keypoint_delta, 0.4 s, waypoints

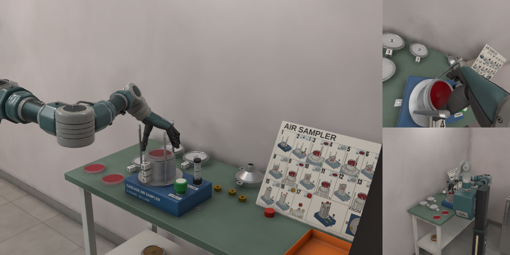R -115 593 1407, 0 100 0, 93 0 37, 96, tips 15 -10 124, 21 102 125, 4 104 125, -12 104 122, -27 100 105. Base. Camera 772, 0 35 94, 100 1 0

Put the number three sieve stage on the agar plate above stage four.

R499398501500501500500501500t500488494i500514493m500513494r500511495l499513492 B500500500
